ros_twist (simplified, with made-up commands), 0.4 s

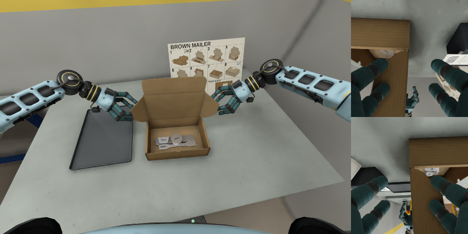R 535 -182 999, -7 73 -68, -100 -7 2, 53, tips 19 -35 131, 19 35 131, -19 35 131, -19 -35 131. L 504 183 999, 6 -73 -68, 99 11 -2, 53, tips 19 35 131, 19 -35 131, -19 -35 131, -19 35 131. Base. Head 0 52. Camera 131 0 1434, 61 0 -79, 0 -100 0

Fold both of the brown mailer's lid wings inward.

right_twist: {linear: {x: -0.025, y: 0.084, z: -0.001}, angular: {x: 0.01, y: -0.01, z: 0.02}}
right_gripper: {position: 0.053}
right_thumb: {thumb_x: 0.000, thumb_y: 0.000, thumb_z: 0.000}
right_index: {index_x: 0.000, index_y: 0.000, index_z: 0.000}
right_middle: {middle_x: 0.000, middle_y: 0.000, middle_z: 0.000}
right_ring: {ring_x: 0.000, ring_y: 0.000, ring_z: 0.000}
left_twist: {linear: {x: -0.010, y: -0.087, z: 0.000}, angular: {x: 0.00, y: 0.00, z: 0.00}}
left_gripper: {position: 0.053}
left_thumb: {thumb_x: 0.000, thumb_y: 0.000, thumb_z: 0.000}
left_index: {index_x: 0.000, index_y: 0.000, index_z: 0.000}
left_middle: {middle_x: 0.000, middle_y: 0.000, middle_z: 0.000}
left_ring: {ring_x: 0.000, ring_y: 0.000, ring_z: 0.000}
cmd_vel: {linear: {x: 0.000, y: 0.000}, angular: {z: 0.000}}
head: {pan: 0.00, tilt: 0.00}
